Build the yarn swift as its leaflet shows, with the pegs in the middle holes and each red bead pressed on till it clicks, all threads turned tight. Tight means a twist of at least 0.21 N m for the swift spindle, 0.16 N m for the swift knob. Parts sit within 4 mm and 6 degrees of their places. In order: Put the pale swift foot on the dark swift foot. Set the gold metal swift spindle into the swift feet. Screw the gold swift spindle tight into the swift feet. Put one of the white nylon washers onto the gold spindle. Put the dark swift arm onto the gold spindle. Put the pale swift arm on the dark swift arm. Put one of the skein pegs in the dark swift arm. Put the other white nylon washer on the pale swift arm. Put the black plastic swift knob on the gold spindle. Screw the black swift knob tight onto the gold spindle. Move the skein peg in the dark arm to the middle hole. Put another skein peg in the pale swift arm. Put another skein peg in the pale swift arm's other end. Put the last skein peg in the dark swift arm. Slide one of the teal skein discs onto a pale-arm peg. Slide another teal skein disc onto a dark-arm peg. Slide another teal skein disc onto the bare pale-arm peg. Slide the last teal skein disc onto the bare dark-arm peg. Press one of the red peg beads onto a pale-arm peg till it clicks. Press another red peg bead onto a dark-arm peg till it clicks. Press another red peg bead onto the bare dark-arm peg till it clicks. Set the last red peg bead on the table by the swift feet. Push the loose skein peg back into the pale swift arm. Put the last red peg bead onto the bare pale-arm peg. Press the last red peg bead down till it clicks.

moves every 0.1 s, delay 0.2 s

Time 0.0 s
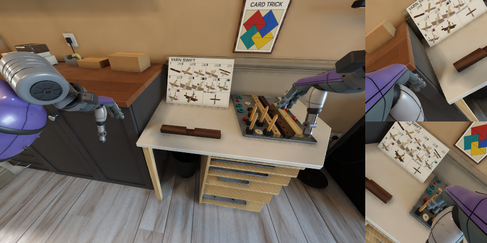C538 R571555318500600500507500600096t515488623i521606624m504606625r487607622e614550252 L439574331500600500493500400096t515512623i521394624m504394625r488393622e389565264 E504538

hold
R500497500e501495499 L500497500
R500490499e502486496 L500489500e503495500
R500480499e502476495 L500480500e506488500
R500474499501500500500e501471496 L500474499e506483500
R500471500e500471498 L500472500e506480502
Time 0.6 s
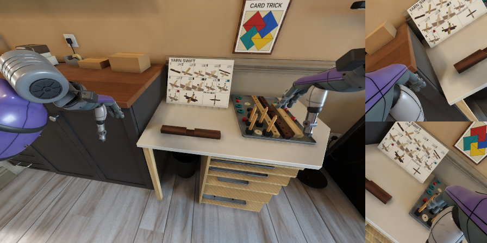C538 R571555318500600500507500600096t515488623i521606624m504606625r487607622e614550252 L439573332500600500493500400096t515512623i521394624m504394625r488393622e390566265 E504538

R500474501e499474499 L500474500e505482502
R500476501e499475499 L500476501e505482501
R500483500e500478496 L500483500e504485498
R500491500499500500500e501483495 L500491500e503490497
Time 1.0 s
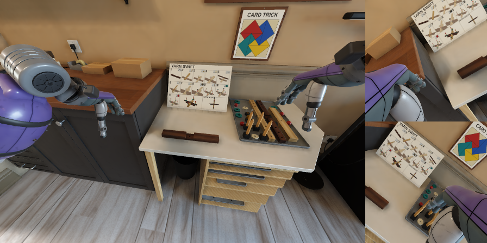C538 R571553321500600501507499600096t515488623i521606624m504606625r487607622e614548253 L439571334500600500493500400096t515512623i521394624m504394625r488393622e393568268 E504538

Le502497498
R500500501
hold
R500499500
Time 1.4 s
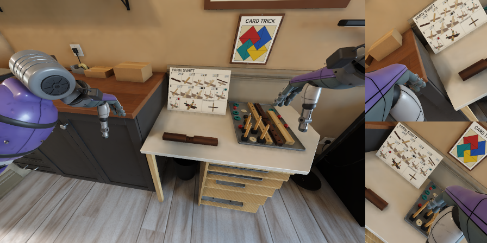C538 R571555322500600500507500600096t515488623i521606624m504606625r487607622e614547253 L440574335500600500493500400096t515512623i521394624m504394625r488393622e394569268 E504538

hold
R497505500500499501500t500505501i500495501m500495500r500495500
R492514502499498503500
R484526503497496505500i500495501m500495500r500495500
R476537503496495508500t500506500i500494500m500495500r500495500
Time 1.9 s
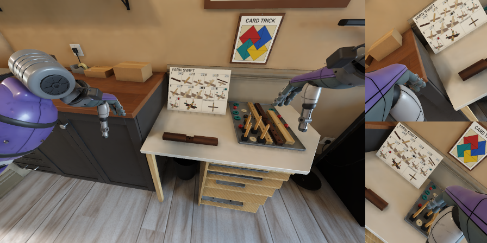C538 R570555322500600500506500600096t515489623i521604625m504605625r487606622e614547253 L440574335500600500493500400096t515512623i521394624m504394625r488393622e394569269 E504538

R472544501496494510500t500506500m500495500r500495500
R471546498496494511500t500506500i500496500m500495500r500495500
R470546494496495512500t500506500i500496500m500495500r500495500
R470545491495496513500t500506500i500495500m500495500r500495500
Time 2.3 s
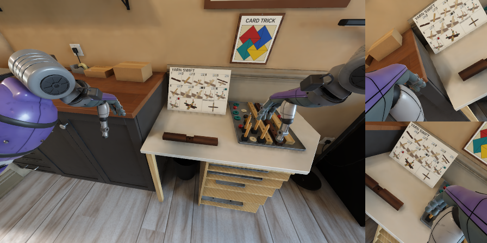C538 R561569323490599495499505600085t515497624i521596625m504598625r488598622e614553252 L440574335500600500493500400096t515512623i521394624m504394625r488393622e394569269 E504538

R470544488495496513500t500506500m500495500r500495500
R469543486495497514500t500506500i500495500m500495500r500495500
R469541483495498515500t500506500i500495500m500495500r500495500
R469541479494499515500t500505500i500495500m500495500r500495500
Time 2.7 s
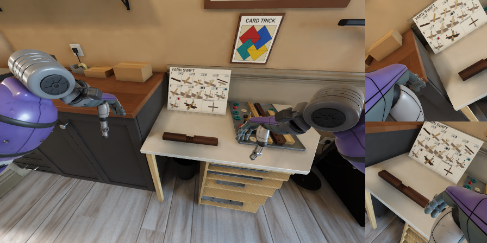C538 R548588319473595486491512599073t515504624i521591625m504592625r488592622e613562249 L440574335500600500493500400096t515512623i521394624m504394625r488393622e394569269 E504538

R469540475494499516500t500505500i500495500m500495500r500495500
R469537473493501516500t500505500i500495500m500495500r500495500
R470535471493502517500i500495500m500495500r500495500
R471533469493504517500t500504500i500495500m500495500r500495500
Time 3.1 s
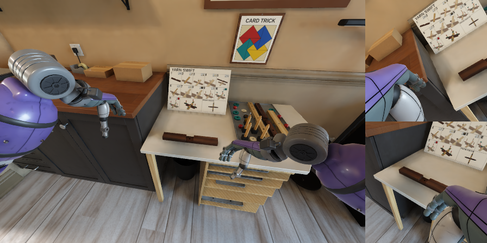C538 R535604311454586478486517598060t515510624i521585625m504586625r488586622e611571243 L440574335500600500493500400096t515512623i521394624m504394625r488393622e394569269 E504538

R473531466493505517500t500504500i500495500m500495500r500495500
R475527465493506517500i500495500m500495500r500495500
R478523466492507516500t500503500i500495500m500495500r500495500
R479520465492508516500t500503500i500495500m500495500r500495500
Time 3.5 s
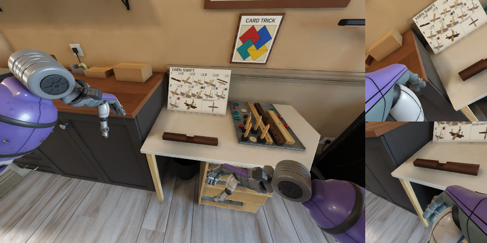C538 R522618298434570473485523596049t515515624i521579625m504580625r488580622e610578233 L440574335500600500493500400096t515512623i521394624m504394625r488393622e394569269 E504538

R481517466492509515500t500504500i500495500m500495500r500495500
R484515466492510514500t500504500i500495500m500495500r500495500
R487513466492512514500t500504500i500495500m500495500r500495500
R490511467492512513500t500504500i500495500m500495500r500495500
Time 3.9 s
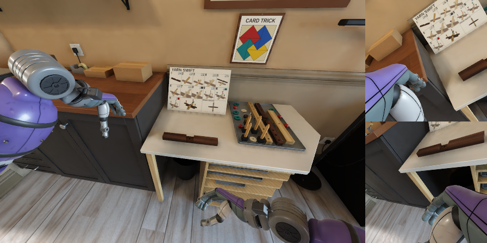C538 R512625284417550475490531595039t515519624i521572625m504574625r488574622e609583221 L440574335500600500493500400096t515512623i521394624m504394625r488393622e394569269 E504538

R492509466492513512500t500504500i500495500m500495500r500495500
R494508467492514510500t500504500i500495500m500495500r500495500
R497506468492514509500t500504500i500495500m500495500r500495500 L500500500
R499505468491514509500t500504500i500495500m500495500r500495500
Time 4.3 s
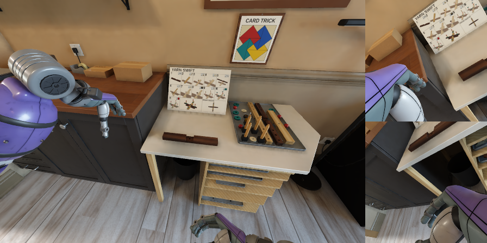C538 R507629270406531485499541591029t515523624i521566625m504568625r488568622e606586206 L440574335500600500493500400096t515512623i521394624m504394625r488393622e394569268 E504538

R502504468491515508500t500504500i500494500m500495500r500495500
R504504467491516506500t500504500i500494500m500495500r500495500
R507503467491517505500t500505500i500496500m500495500r500496500
R509502468491517504500t500505500r500497500
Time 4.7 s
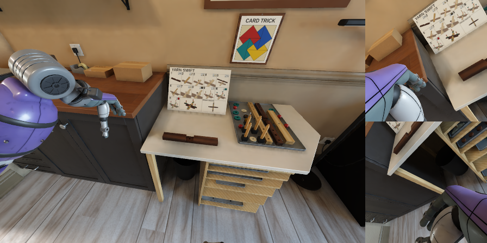C538 R507631257402518503512552584018t515528624i521560626m504561625r488561622e600584185 L440574335500600500493500400096t515512623i521394624m504394625r488393622e394569268 E504538

R509501471492515503500t500505500
R508500477494512502500t499505500
R506500485496508501500t500502499i500498499m500499499
Rt500506498i500496498m500498499
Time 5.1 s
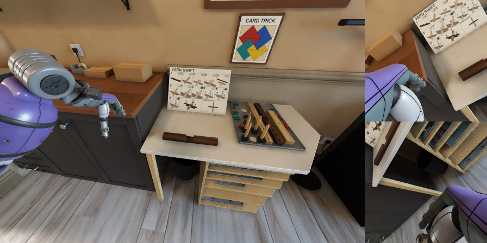C538 R511632245404514524527563572008t516534624i521556626m504557625r488557622e590575164 L440574335500600500493500400096t515512623i521394624m504394625r488393622e394569269 E504538

Rt500501500i500501500m499500500
Ri500502501m500501501
hold
E491502
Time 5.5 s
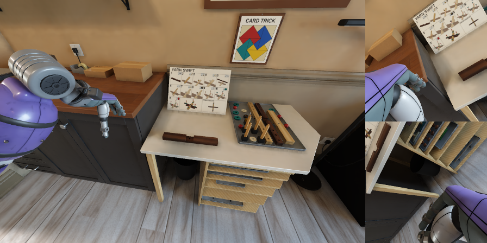C538 R512632242406514530532566568001t515539623i521554624m504555625r488557622e587571159 L440574335500600500493500400096t515512623i521394624m504394625r488393622e394569269 E504538

E468508
E438515
E417521
E416521
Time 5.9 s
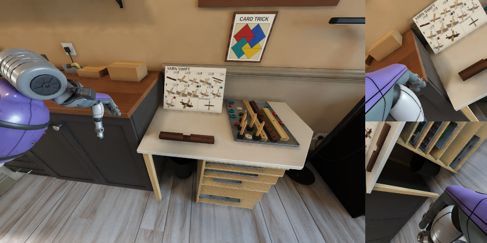C539 R511631243404514524527566570004t515537624i521556626m504557626r488557622e591570165 L433573332500600500499500400096t515512623i521394624m504394625r488393622e392569262 E500539

E439515
hold
hold
hold
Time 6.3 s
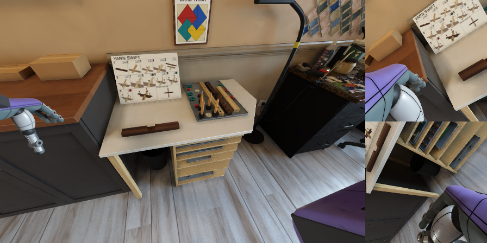C543 R506630246401514493504566575004t515537624i521556626m504557626r488557622e606569197 L404571307500600500531500405096t515512623i521394624m504394625r488393622e386567228 E482543

hold
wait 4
Li501500500r500516501
Li502500500m501500500r500543492
Li502500500m502500500r502562465
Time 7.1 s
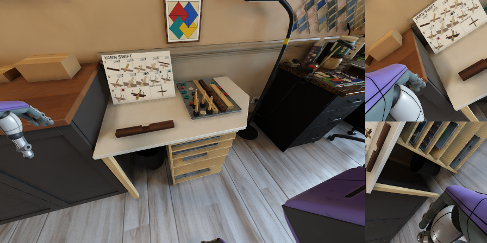C543 R505629247402514490502566575004t515537624i521556626m504557626r488557622e607568200 L402571304500600500533500406096t515512623i521394624m504394625r488393622e386567225 E481544

Lr503549448
hold
Li501500500r501504479
Lr500501493
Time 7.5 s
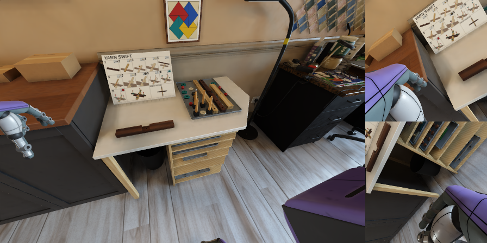C543 R505629247402514490502566575004t515537624i521556626m504557626r488557622e607568200 L402571304500600500533500406096t515512623i523394624m506394625r489456590e386567225 E481544

Lr500499495
L502500501500501500500r500499497
L506500503500504500500
L513500507500509501500e499494504
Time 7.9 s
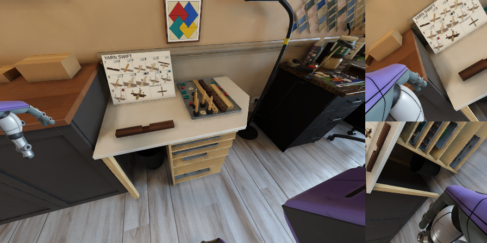C543 R505629247402514490502566575004t515537624i521556626m504557626r488557622e607568200 L402571304500600500533500406096t515512623i524395624m506394625r490461568e386567225 E481544

L520499511500514502500e497488506
L527499513499519502500e496484509
L533501513499523502500e496482510
L537502512499526502500e496480510
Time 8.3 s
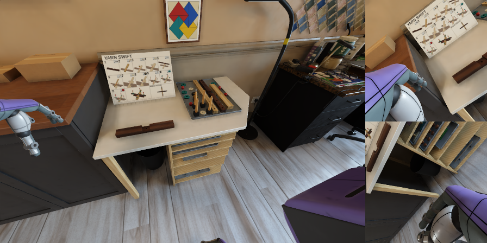C543 R505630247402514490502566575004t515537624i521556626m504557626r488557622e607569200 L407571307498600500522500402096t515512623i524395624m506394625r490460566e386565227 E481544

L539503510500527502500e496478509
L539504508499527501500e496477509
L536506505499526500500e496474508
L533507502499525499500e496472506
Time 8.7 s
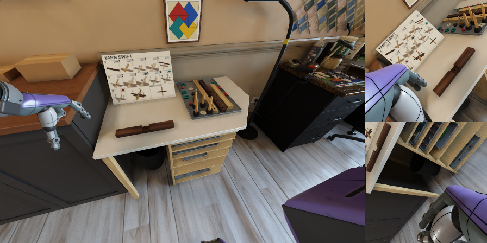C543 R505630247402514490502566575004t515537624i521556626m504557626r488557622e607569200 L421572312495600500487499401096t515512623i524395624m506394625r490460566e385557231 E481544

L527507500499522498500e497472504
L522507499499519498500e497472502
L516507498499516497500e498474501
L511506498499513497500e498477499
